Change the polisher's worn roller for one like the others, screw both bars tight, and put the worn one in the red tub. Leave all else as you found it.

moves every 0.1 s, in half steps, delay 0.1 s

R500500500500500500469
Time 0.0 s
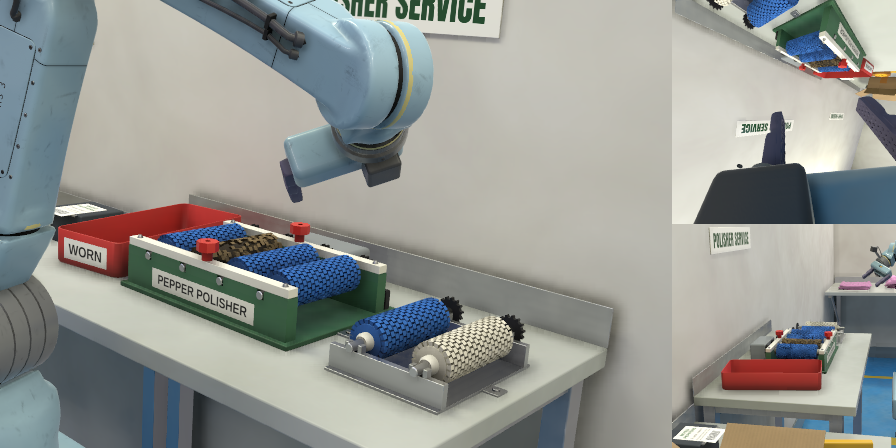C513 R509537465507552585407535487072e434486454

R495504510497502503500
R487510525491502505500
R474520546484504509500
R463530564478510514500
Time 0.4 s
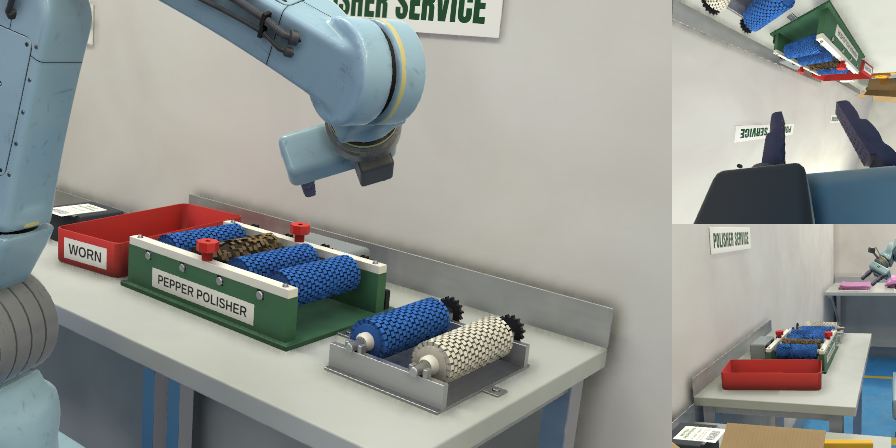C513 R506540470506557582406530486041e430485457

R453536580473512515500
R451538587470514518500
R451538587470514518500
R450540589469514516500
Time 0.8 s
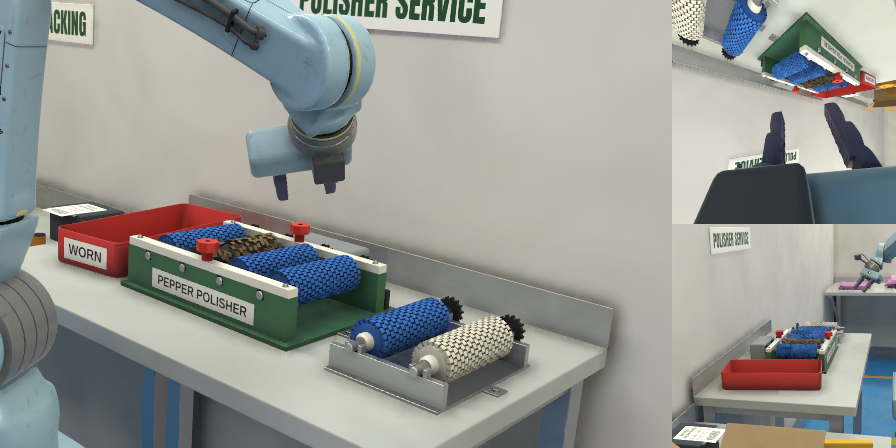C513 R496548489505574567402515491041e416484463

R448540587468516515500
R450540586468518515500
R450540586469518513500
R450538586469518513500
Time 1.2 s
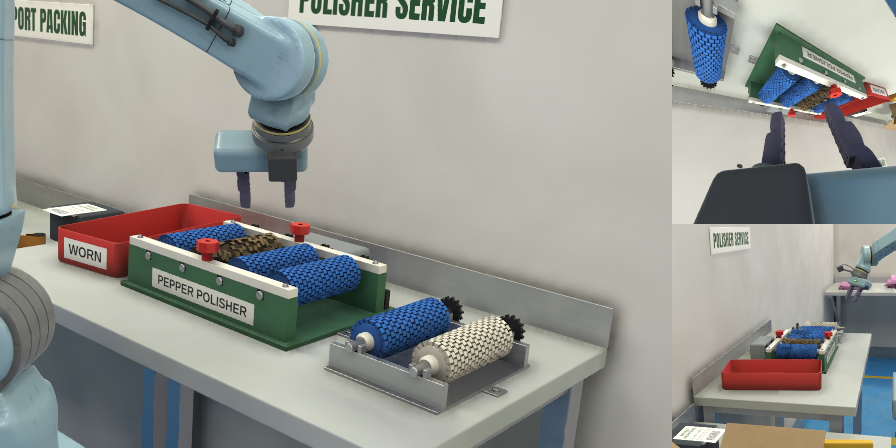C513 R484557508504589546400504501041e407484466

R450536580471518512500
R452536579471520509500
R455534573472518508500
R457532572474518507500
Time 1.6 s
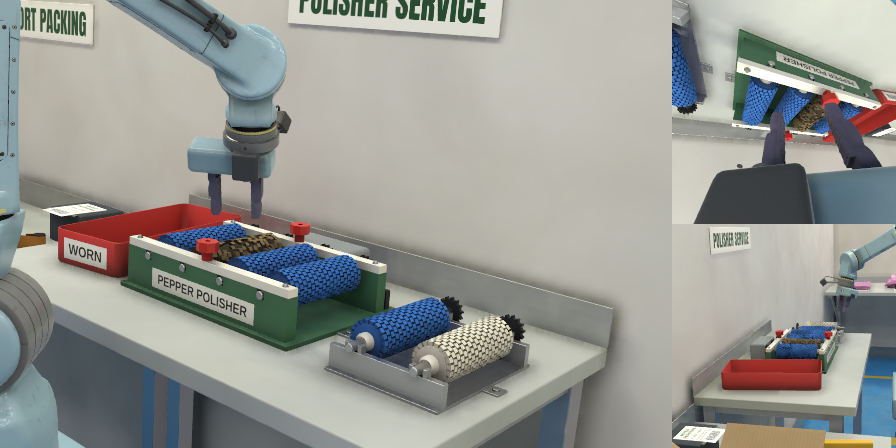C513 R474565525502597524401499514041e412484469

R460530569474518507500
R457532569473518505500
R458534568474518504500
R473536545484512503500
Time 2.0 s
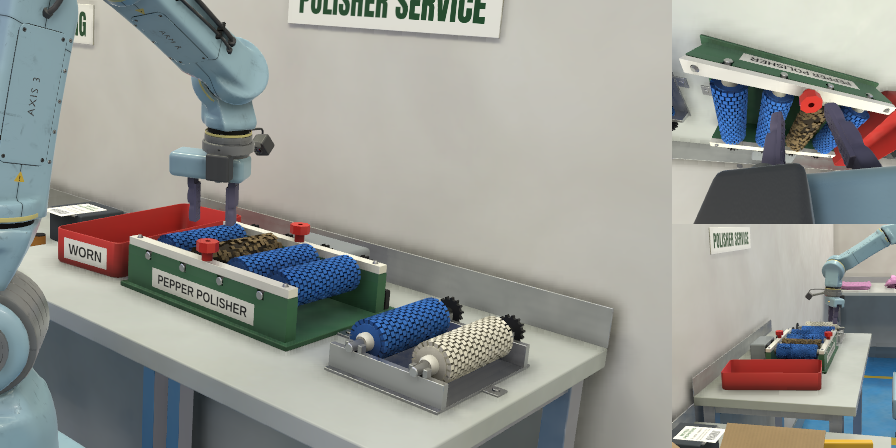C513 R464572541501600503404500527041e428485474

R486536520491506502500
R495522504
hold
hold
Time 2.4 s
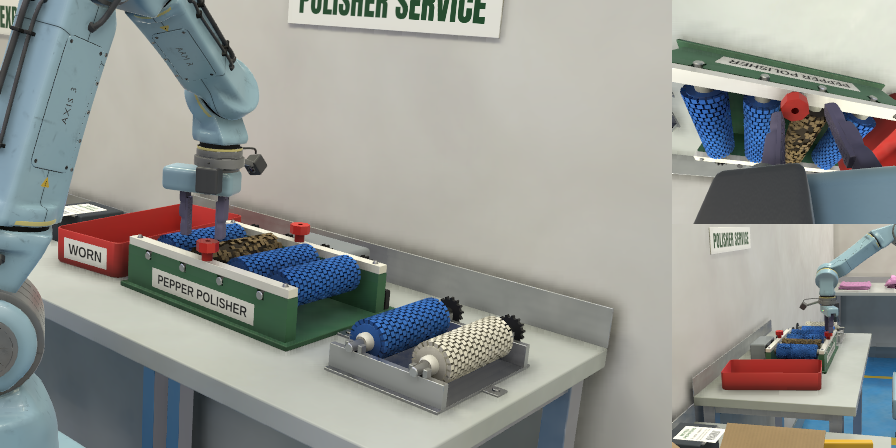C513 R462577543500600499404500529041e434487477

hold
hold
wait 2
R506510498500504500500
R509522495500508500500e518504500
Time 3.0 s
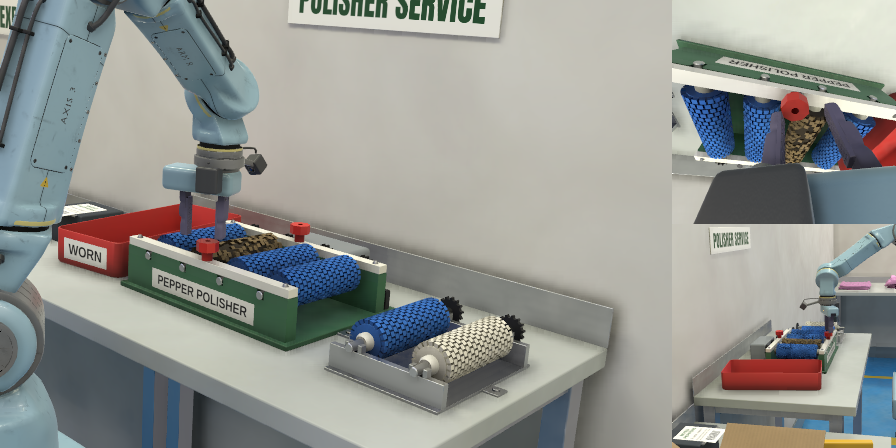C513 R463578543500600500405500530041e435487478

R505526496
R502526499
R497514503
hold
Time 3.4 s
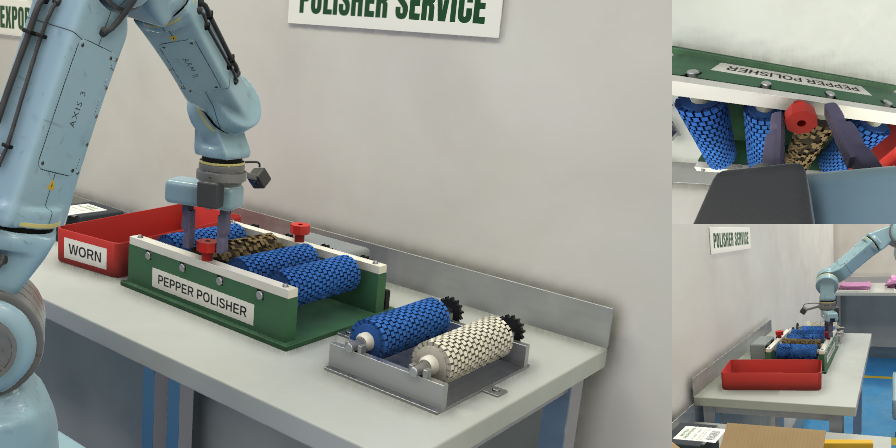C513 R463582543500600500405500532041e438488478

hold
R500500500500500500460
hold
hold
hold
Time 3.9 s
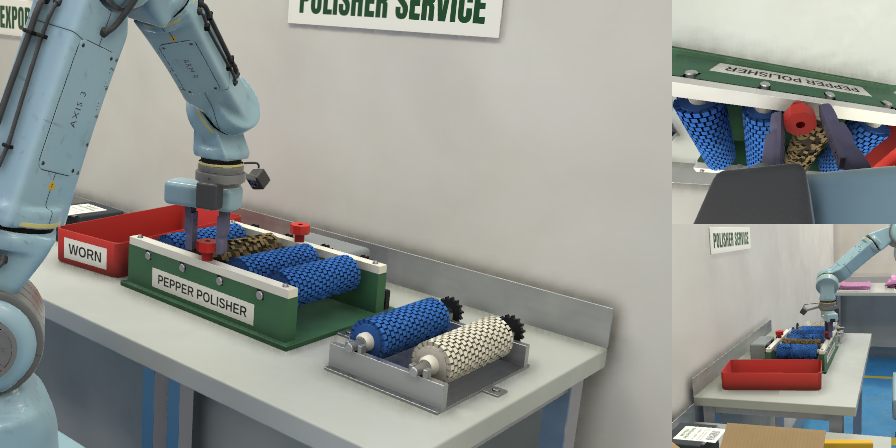C513 R463583543500600500405500532031e438488478

hold
hold
R502500499500496500500
R503500503500470500500
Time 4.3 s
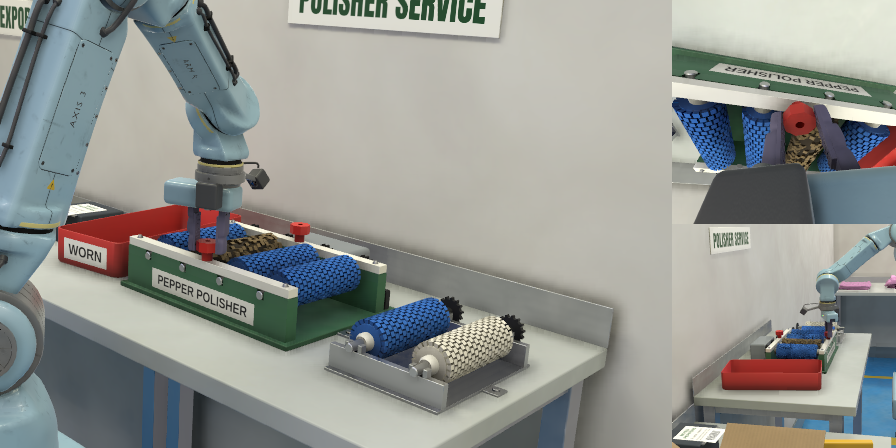C513 R463583543500600500405500532030e438488478

R502500509500438500500
R501500510500414500500e524506497
R498500513500398500500e530508495
R495500512500392500500e531510497
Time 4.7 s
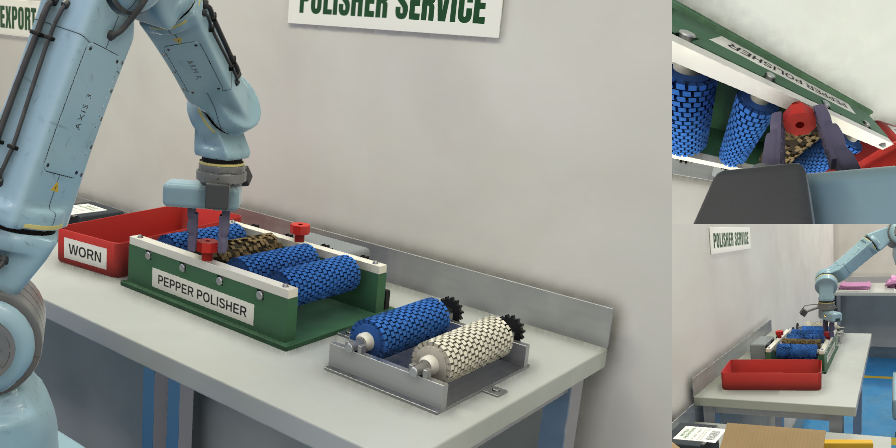C513 R463582545500600500402500481030e443489478

R492500512500394500500e531510497
R489500509500392500500e532510494
R488500508500392500500e533512492
R485500505500392500500e533512492
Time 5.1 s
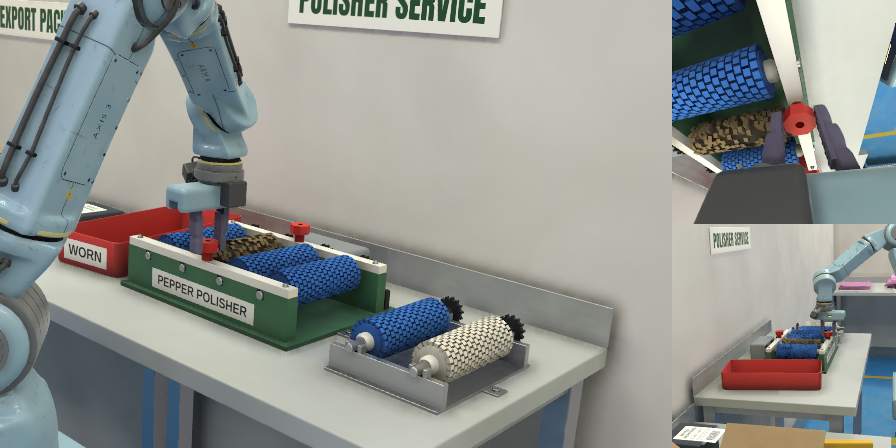C513 R462582548500600500447500415030e450492477

R483500502500392500500e533512490
R483500499500392500500e535514488
R483500496500392500500e538516486
R485500492500390500500e539518484
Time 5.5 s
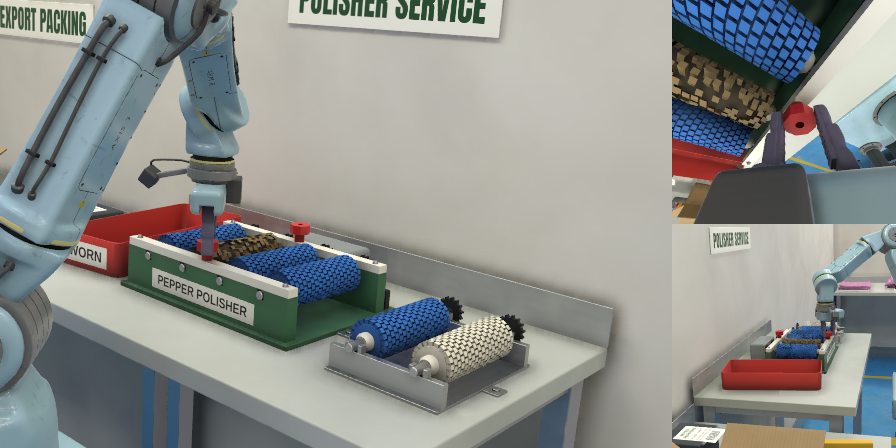C513 R459582548500600500526500404030e458495475

R485500489500392500500e538520483
R488500486500392500500e541522483
R491500484500394500500e542524482
R494500484500394500500e542524482
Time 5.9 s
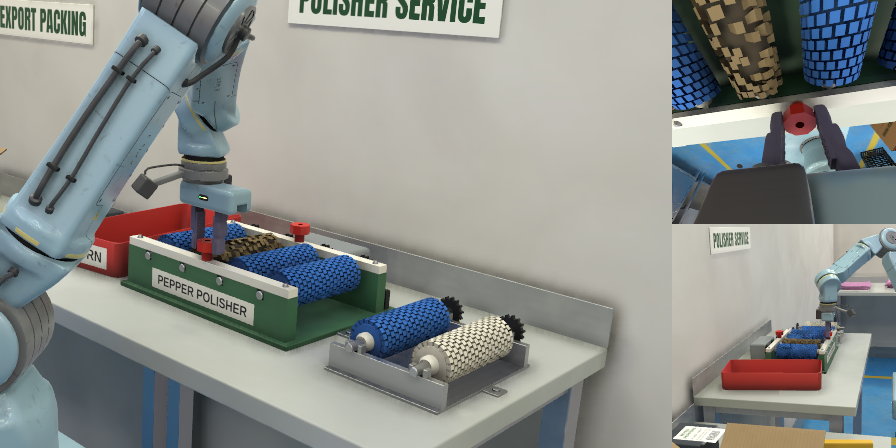C513 R456582546500600500589500455030e467500471

R497500481500394500500e541526483
R500500482500394500500e540528482
R503500482500398500500e537528484
R505500485499400498500e535528485
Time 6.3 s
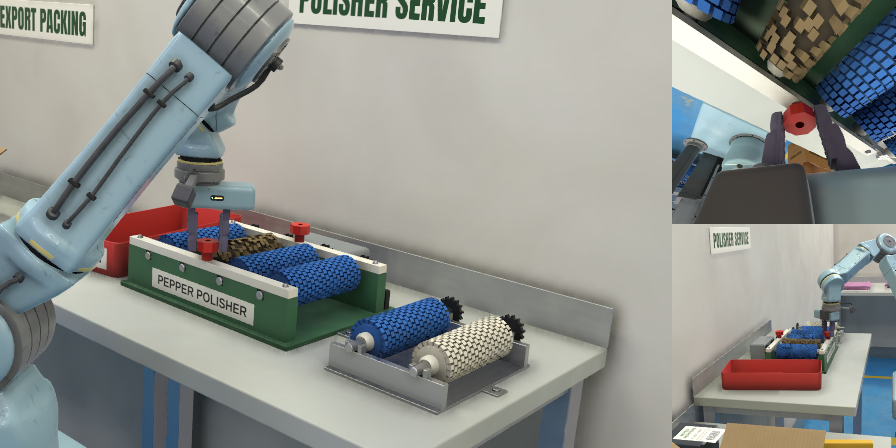C513 R456582543500600500594500533030e476506468

R508500485499402498500e534528487
R511500488500402500500
R512500490500402500500e535532491
R512500492500404500500e537536494
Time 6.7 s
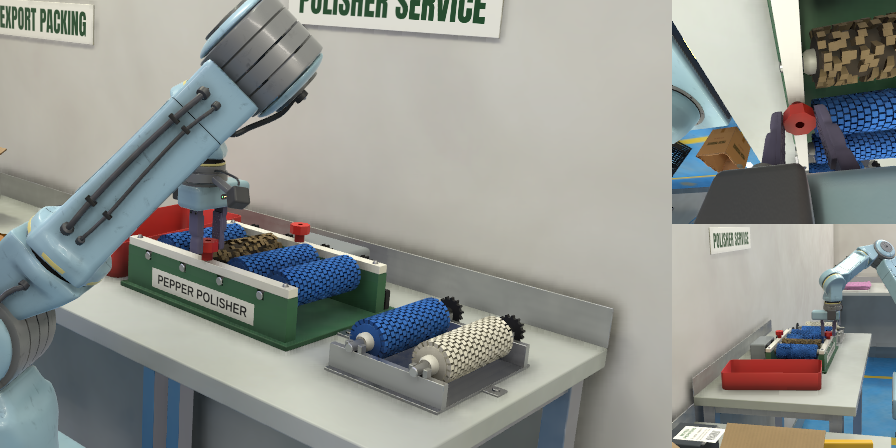C513 R458582541500600500546500589030e483512465

R512500495500404500500e530530495
R513500497500408500500e521524497
R510500499500418500500e517518498
R508500501500436500500e511512501
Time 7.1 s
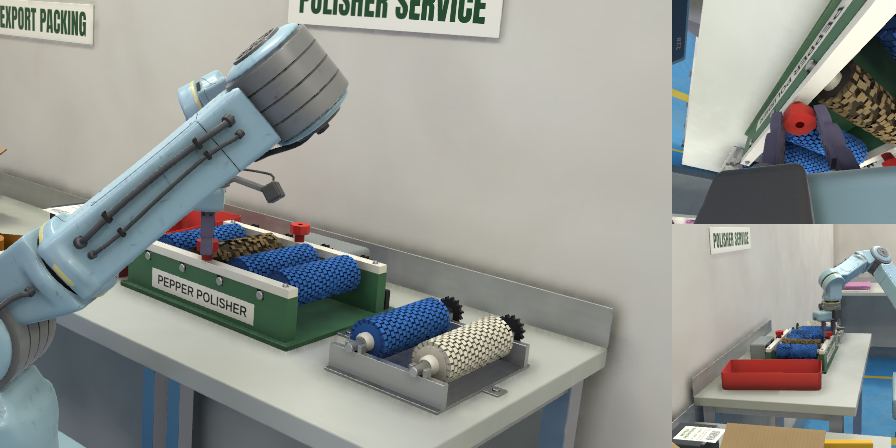C513 R460582541500600500477500597030e488518465

R504500499500466500500
hold
hold
R500500497500500500511
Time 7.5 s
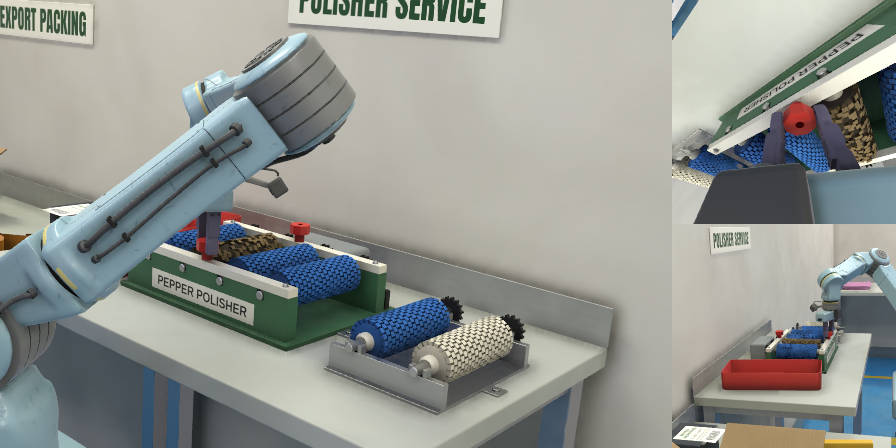C513 R461582541500600500456500590030e489519465

hold
hold
hold
R497500500500510500500
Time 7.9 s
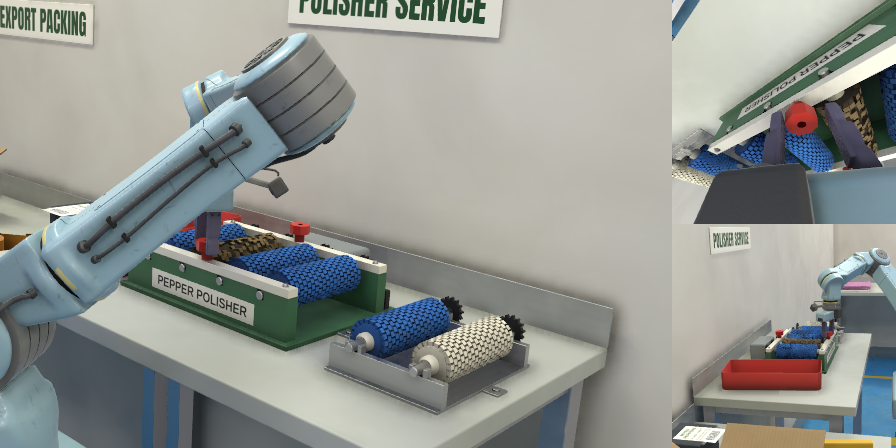C513 R461582541500600500456500590041e489518465

R495502497500536500500
R491502492500564500500
R488502495500584500500e444444493
R486500499500596500500e425430499
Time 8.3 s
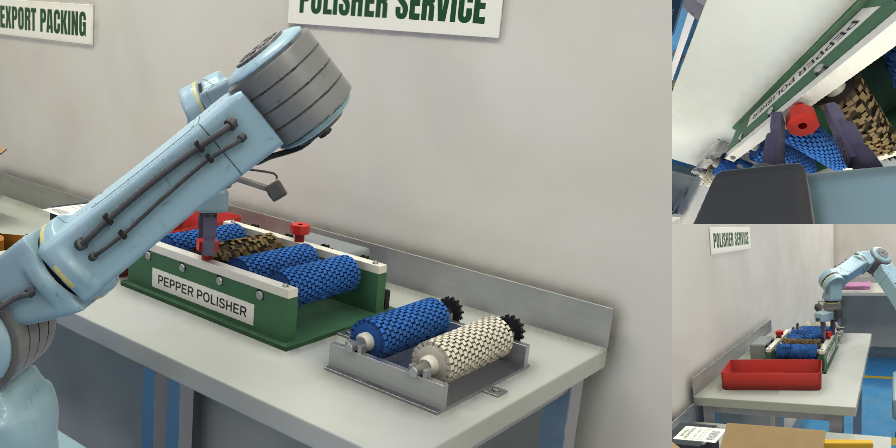C513 R460583540500600500489500599041e483512464

R484498503500598500500
R487500506501598502500
R487500509500598500500
R486498512500600500500e459470517
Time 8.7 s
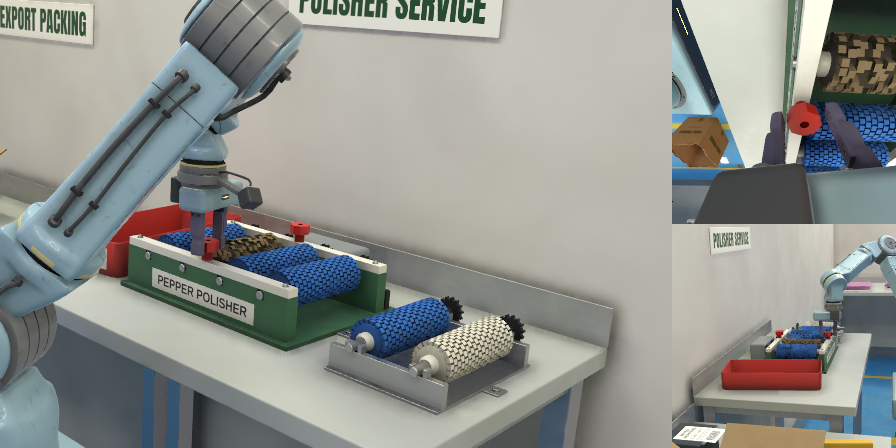C513 R456582541500600500560500580041e471503466

R492500515500604500500e459472520
R495500515500608500500e455472521
R496500517500610500500e452474523
R499500517500608500500e452476523
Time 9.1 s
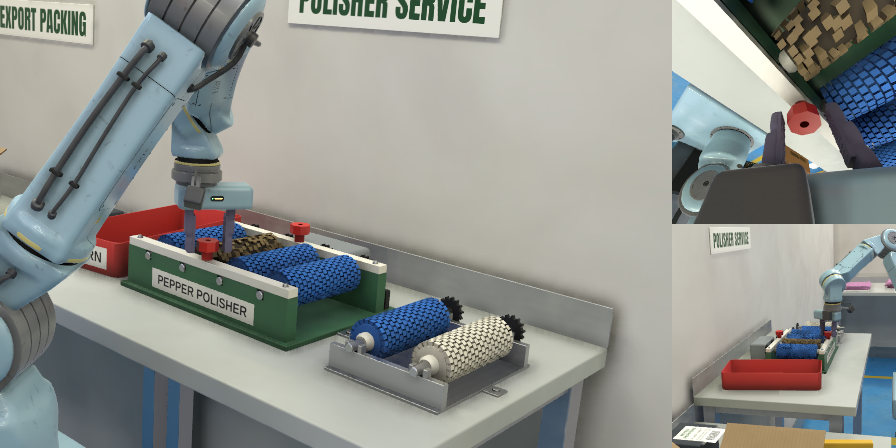C513 R455582544500600500599500513041e462497470

R504498517500608500500e454478524
R509498516500608500500e459482523
R512500514500608500500e463486521
R512500511500608500500e469488519
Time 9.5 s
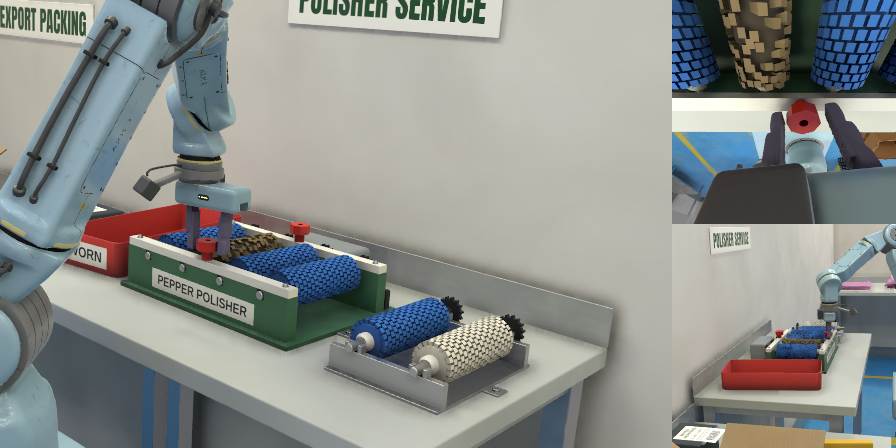C513 R456582547500600500577500436041e452493476

R515498508500608500500e472490516
R518500506500608500500e473492515
R518500503500608500500e476494512
R517498498500606500500e478492508
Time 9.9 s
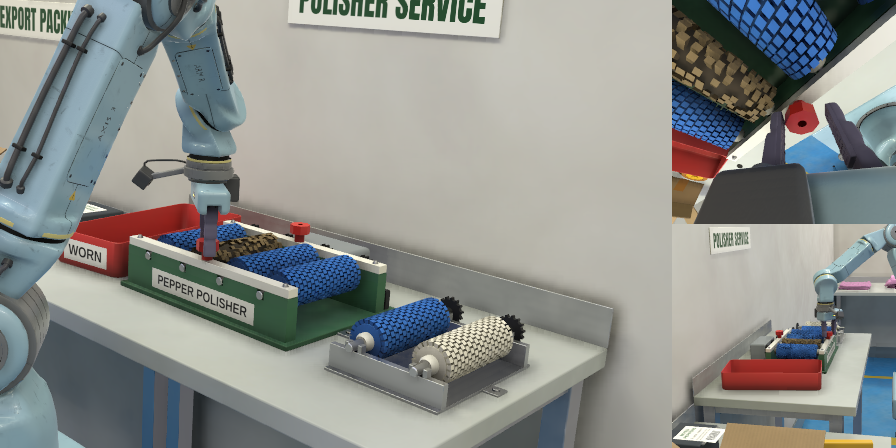C513 R459582549500600500504500400041e446491479

R516500494500608500500e478492506
R515500493500610500500e477494504
R512500490500608500500e476494503
R511500485500606500500e476492500
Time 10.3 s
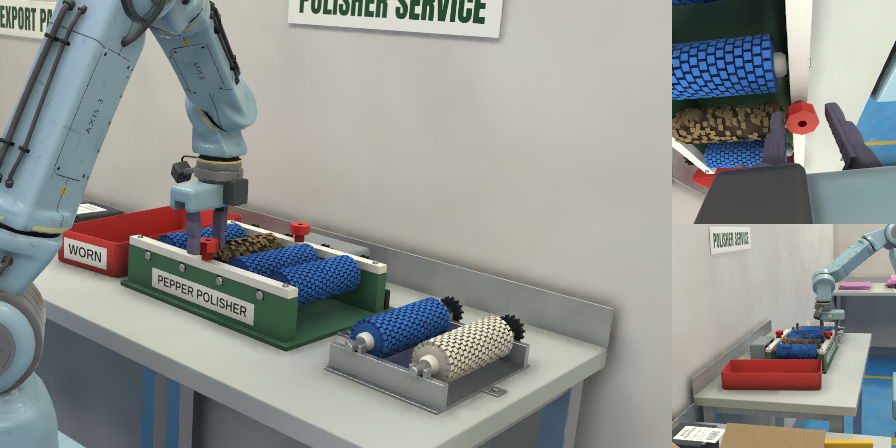C513 R463582548500600500429500430041e441489480

R508500482501608502500e476492497
R504500483503606500500e476492497
R498500486500594500500
R495500488500580500500
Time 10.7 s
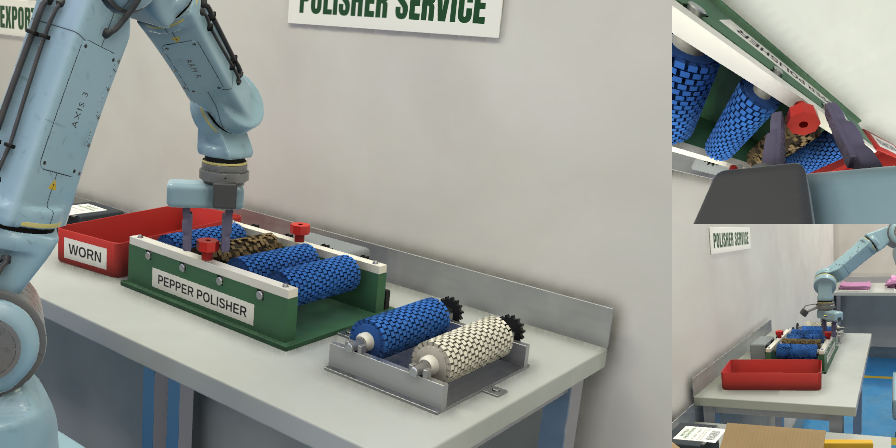C513 R464582544500600500400500503041e436488480

R495500494500550500500
R497498497500520500500
R500500500
R500500500
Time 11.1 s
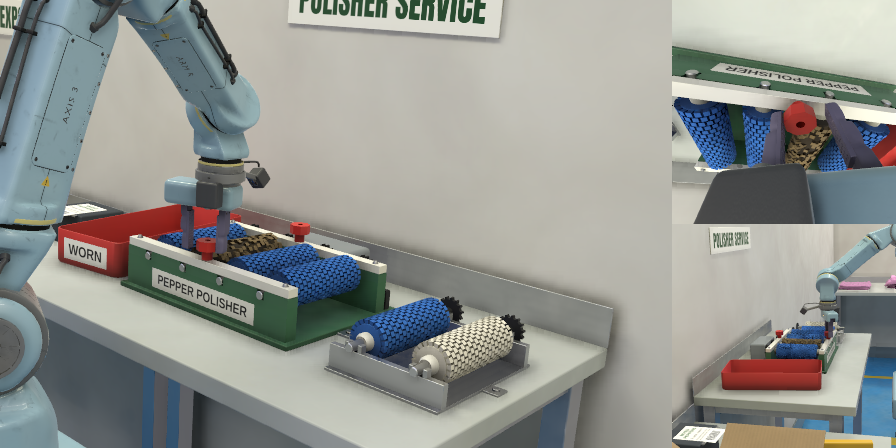C513 R463582543500600500406500533041e434487480

R500500500500498500460
hold
hold
hold
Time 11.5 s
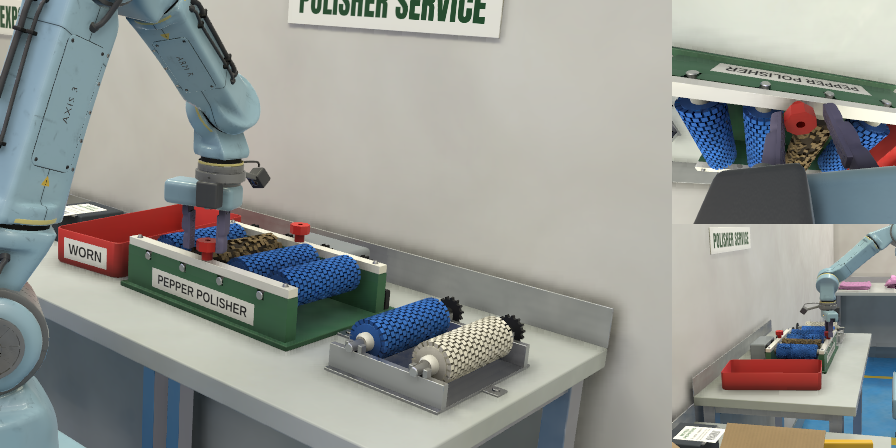C513 R463582543500600500406500533031e434487480

hold
hold
hold
R503500503500478500500
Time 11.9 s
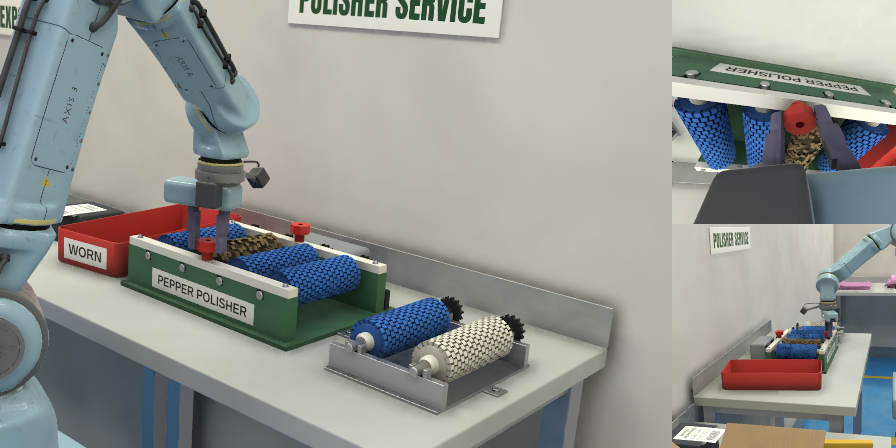C513 R463582543500600500406500533030e434487480

R504500507500446500500
R502500511500420500500
R499500514500404500500e523506499
R496500514500394500500e526508499
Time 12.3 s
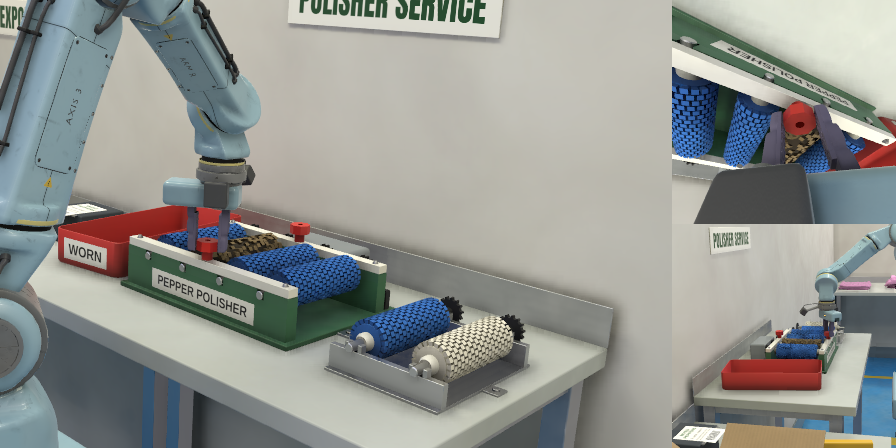C513 R463582545500600500401500488030e438488480

R493500514499392498500e524506497
R489500512499390498500e523506499
R487502509500392500500e521506497
R485502507500394500500e520506493
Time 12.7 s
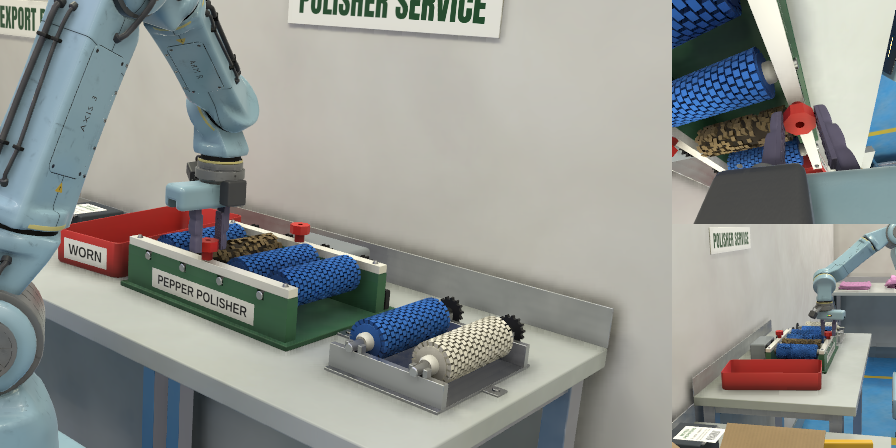C513 R462582547500600500442500418030e443490479

R483502504500392500500e522506492
R482502500500392500500e522506489
R482502497500394500500e524506488
R483502493500394500500e525508483
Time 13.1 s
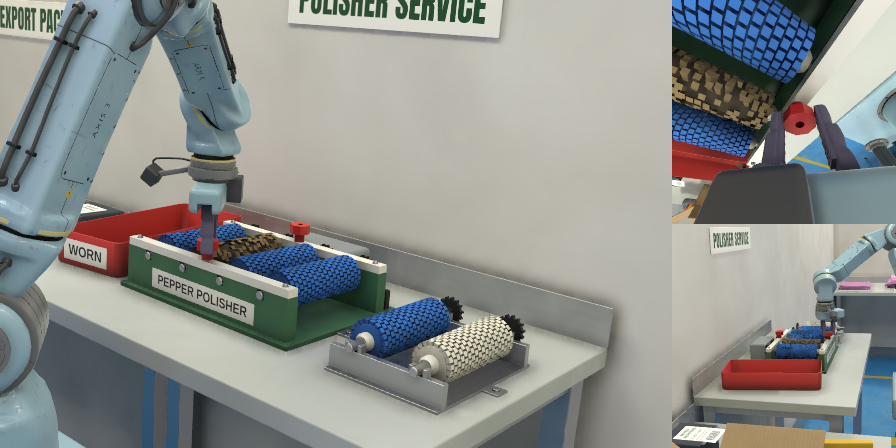C513 R459582548500600500520500402030e448491477

R484502490500390500500e530508482
R487502488500392500500e533510480
R488502486500392500500e537514479
R491502484500392500500e541518477
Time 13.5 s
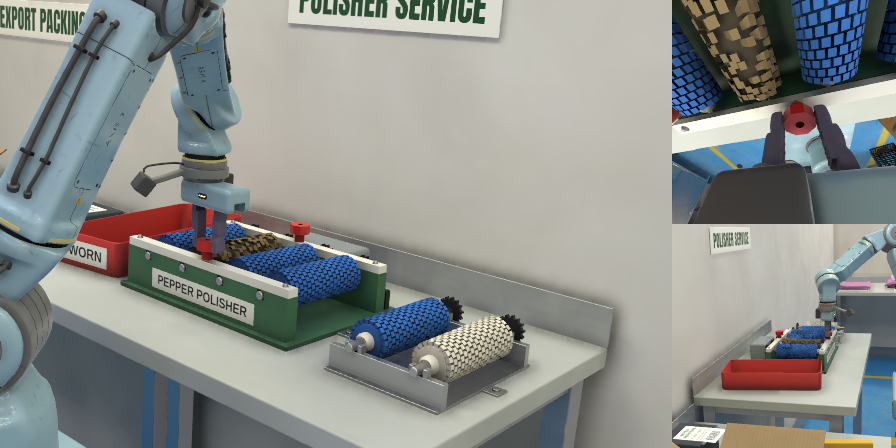C513 R456582547500600500586500448030e455494473

R494502484500392500500e546520476
R498502483500394500500e547524478
R501504483500392500500e550528478
R504504483500394500500e550530481
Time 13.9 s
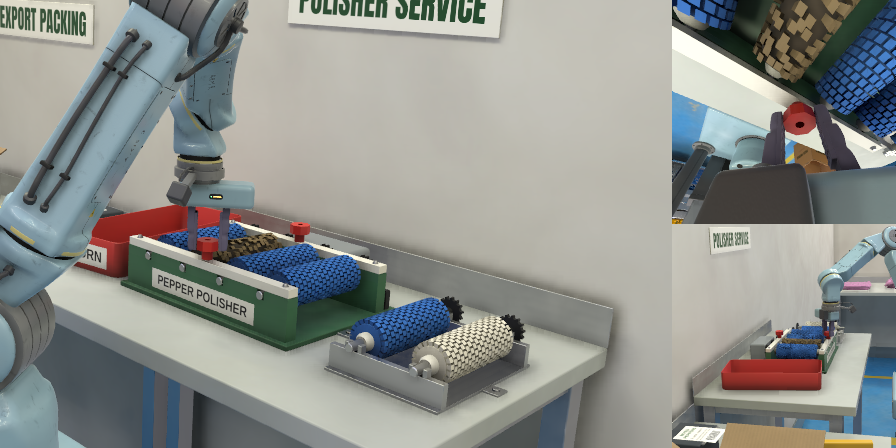C513 R456582544500600500596500528030e466499468

R507504486500396500500e548532482
R509504489500396500500e546534486
R511504491499398498500e543532489
R513504494500398500500e542532493
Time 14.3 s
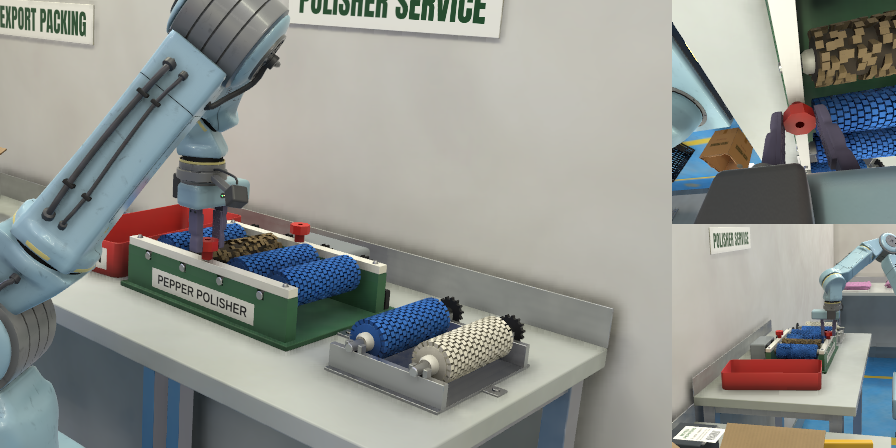C513 R457582541500600500547500588030e475505465

R513504497500400500500e537532494
R513504499500406500500e533530498
R510504502500418500500e527524501
R507504502500436500500e521518503
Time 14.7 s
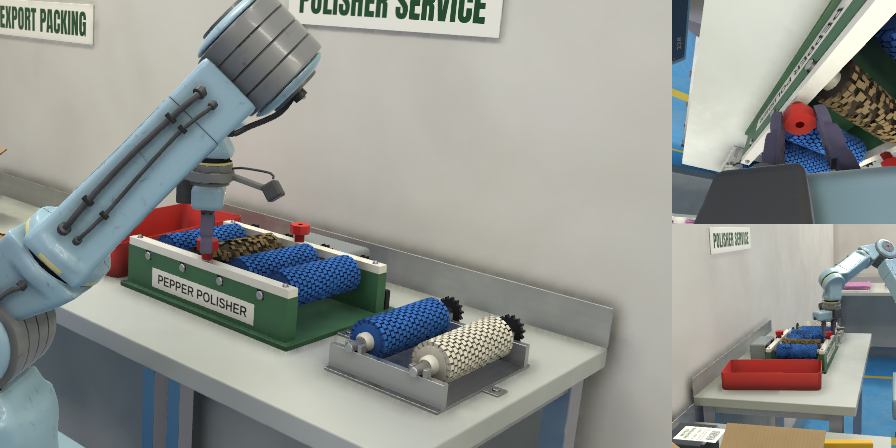C513 R460582541500600500476500597030e482511464

R504504502500468500500
hold
hold
R498504501500500500511
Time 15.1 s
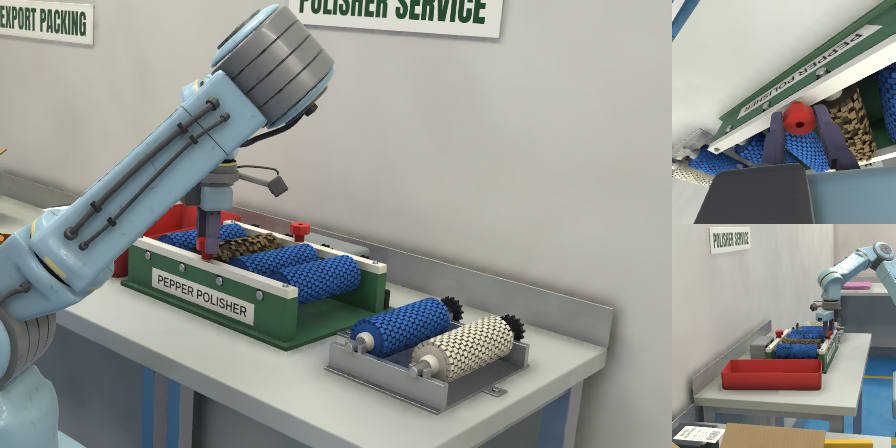C513 R461582541500600500456500590030e483512464

hold
R498502501
R498502501500502500500
R498502501500504500500
